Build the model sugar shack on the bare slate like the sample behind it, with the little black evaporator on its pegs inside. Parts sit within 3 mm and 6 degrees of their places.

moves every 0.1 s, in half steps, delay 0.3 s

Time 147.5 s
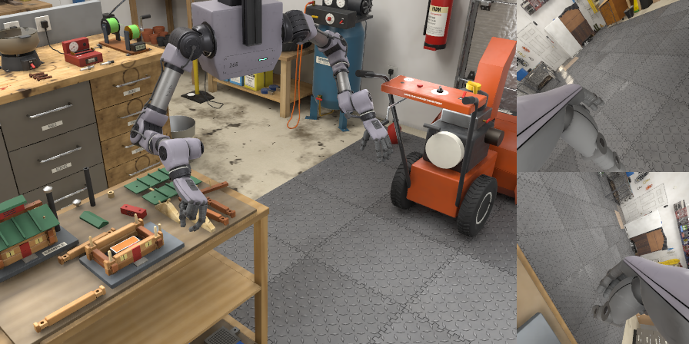C530 R446724562474589463586504449021t515529624i522565626m505565625r489540566l473538559e398696660 L614747718500600500450500586096t515512623i526395624m505394625r484394622l460398603e581661809

R521518579508464496500
R522518577510464498500
R525520579510464498500
R524520575508464498500
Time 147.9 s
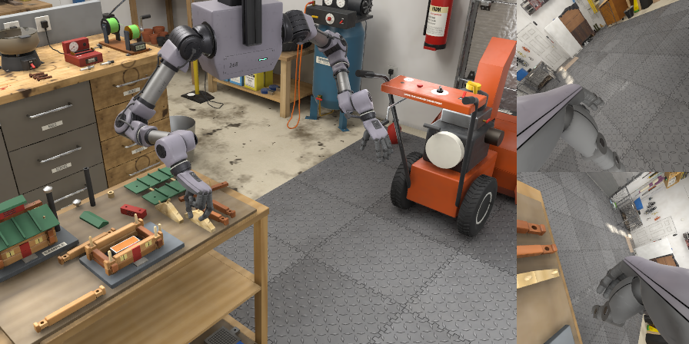C530 R450727579487591462596503474021t515529624i522565626m505565625r489540566l473538559e385690667 L614747718500600500450500586096t515512623i526395624m505394625r484394622l460398603e581661809

R524520573508464500500
R524520569510464500500
R524520565510464500500
R522520559510464500500
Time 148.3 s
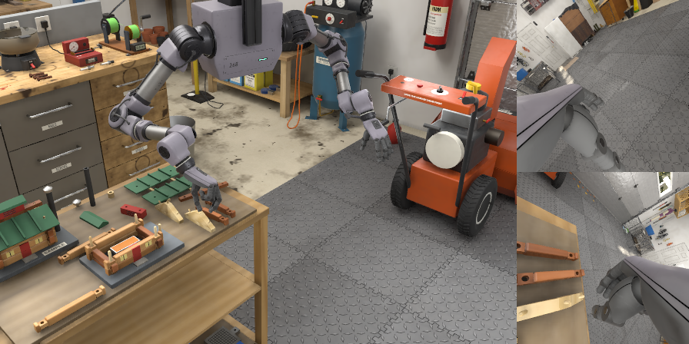C530 R456732597499594466600502503021t515529624i522565626m505565625r489540566l473538559e380687672 L614747718500600500450500586096t515512623i526395624m505394625r484394622l460398603e581662809

R522518555510464502500
R520514547508466502500
R517512541508464502500
R513512534508464504500
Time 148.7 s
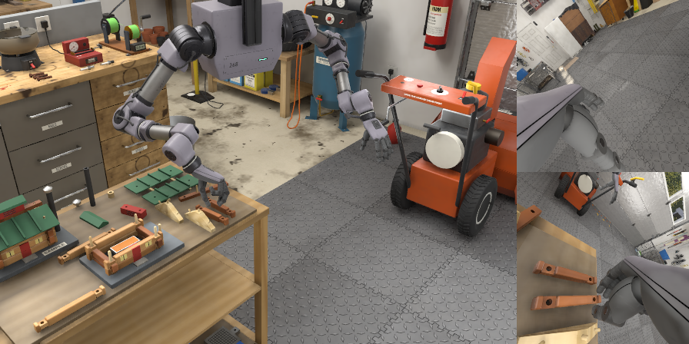C530 R461736612507596472596502529021t515529624i522565626m505565625r489540566l473538559e383691676 L614747718500600500450500586096t515512623i526395624m505394625r484394622l460398603e581662809

R511510526508464504500
R509506518508466504500
R504506508506470504500
R500508502506476504500
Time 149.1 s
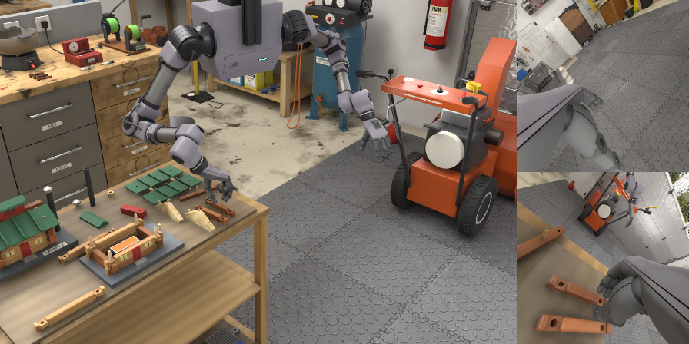C530 R465739621512597480585501553021t515529624i522565626m505565625r489540566l473538559e391697678 L614747718500600500450500586096t515512623i526395624m505394625r484394622l460398603e581662809

R500510500504484502500
R500510498
hold
R498502500500500502500
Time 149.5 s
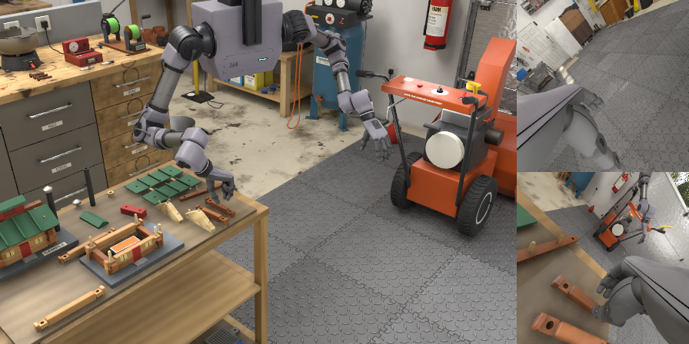C530 R466741624513598487571500571021t515529624i522565626m505565625r489540566l473538559e399702676 L614747718500600500450500586096t515512623i526395624m505394625r484394622l460398603e581662809

hold
hold
R500508500
R498516500500498500500
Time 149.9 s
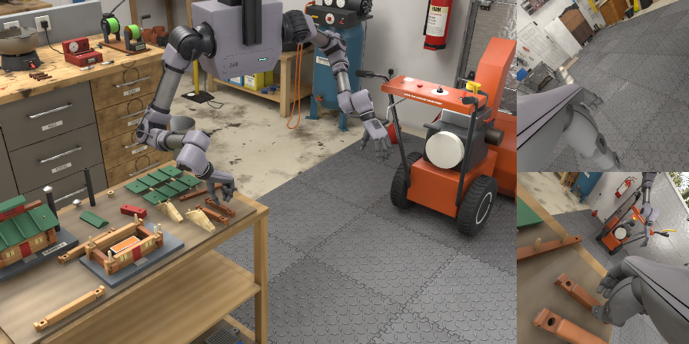C530 R466742624513598488568500573021t515529624i522565626m505565625r489540566l473538559e401702675 L614747718500600500450500586096t515512623i526395624m505394625r484394622l460398603e581662809

R498520502
R498520502
R500518500
R500518500
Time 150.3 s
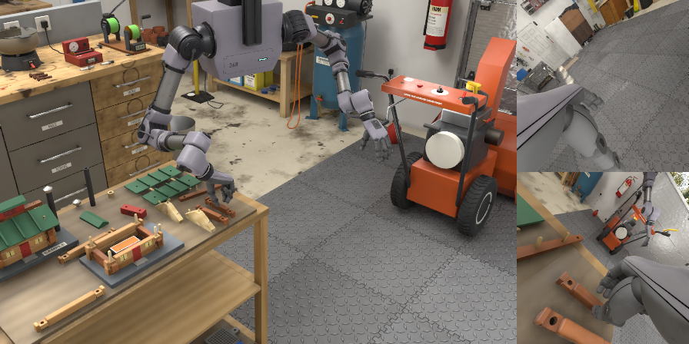C530 R466743624513599488568500573021t515529624i522565626m505565625r489540566l473538559e402703676 L614747718500600500450500586096t515512623i526395624m505394625r484394622l460398603e581662809

hold
hold
R500500500
Rt500503500i500496500m500497500
